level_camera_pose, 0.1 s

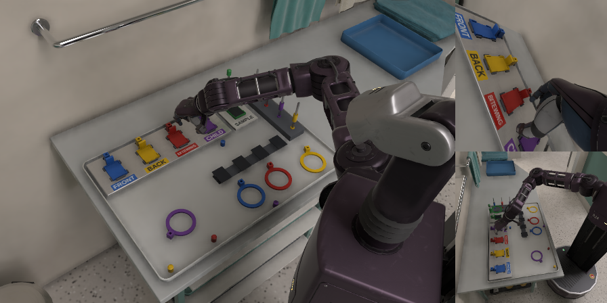R -51 849 819, 9 98 17, -88 0 48, 30, tips 12 10 104, 13 69 105, 5 37 62, -8 34 55, -18 32 50. Base. Camera 1684, 5 76 65, 100 -7 0
R487712455509598517412500548030t500500500i500500500m500500500r500500500l500500500 B500500500

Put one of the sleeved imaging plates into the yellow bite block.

R495714451505599514403501526030t500500501i500501500
